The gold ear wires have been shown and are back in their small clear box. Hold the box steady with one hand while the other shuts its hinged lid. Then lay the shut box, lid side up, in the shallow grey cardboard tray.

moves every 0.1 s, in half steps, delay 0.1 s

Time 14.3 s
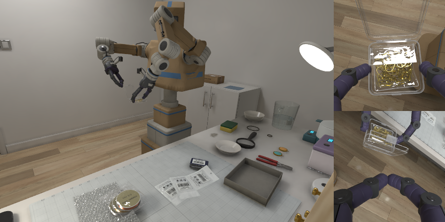C519 R438551502550567445458463417000t500491645i500504646e399505596 L465566484453583530555501584062t500547646i500469647e494470500

hold
hold
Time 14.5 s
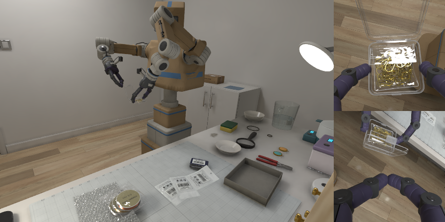C519 R438551502550567445458463417000t500491645i500504646e399505596 L465566484453583530555501584062t500547646i500469647e494470500

L502496501
hold
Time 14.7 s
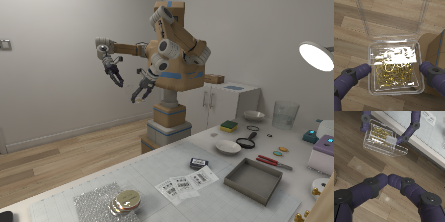C519 R438551502550567445458463417000t500491645i500504646e399505596 L465566484453583530555501584062t500547646i500469647e494470500

hold
hold
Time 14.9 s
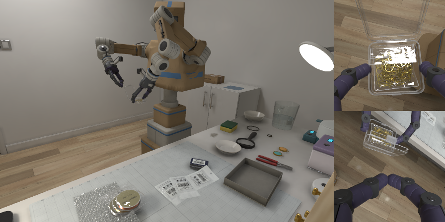C519 R438551502550567445458463417000t500491645i500504646e399505596 L465566484453583530555501584062t500547646i500469647e494470500

hold
hold
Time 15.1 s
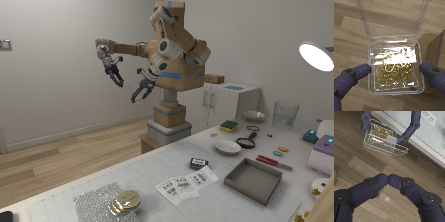C519 R438551502550567445458463417000t500491645i500504646e399505596 L465566484453583530555501584062t500547646i500469647e494470500

hold
hold
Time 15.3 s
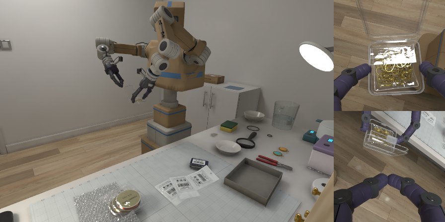C519 R438551502550567445458463417000t500491645i500504646e399505596 L465566484453583530555501584062t500547646i500469647e494470500

Rt500502499
hold
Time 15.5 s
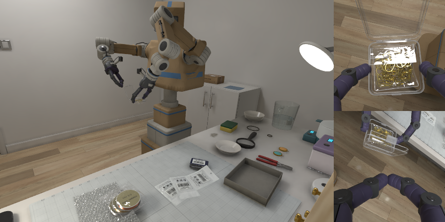C519 R438551502550567445458463417000t500491645i500504646e399505596 L465566484453583530555501584062t500547646i500469647e494470500

hold
hold
hold
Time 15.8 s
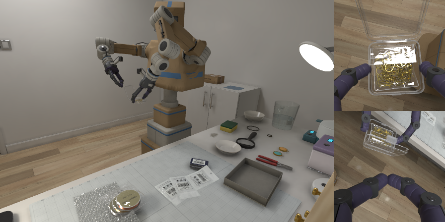C519 R438551502550567445458463417000t500490645i500504646e399505596 L465566484453583530555501584062t500547646i500469647e494470500

R521498493
R540500479
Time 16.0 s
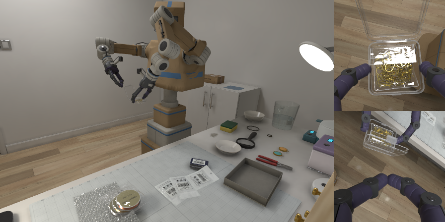C519 R438551502550567445458463417000t500490645i500504646e399505596 L465566484453583530555501584062t500547646i500469647e494470500

R551502473
R554502470
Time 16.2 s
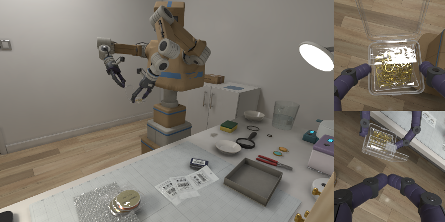C519 R442552499550567445458463417000t500490645i500504646e401505593 L465566484453583530555501584062t500547646i500469647e494470500

R554502470
R553504472
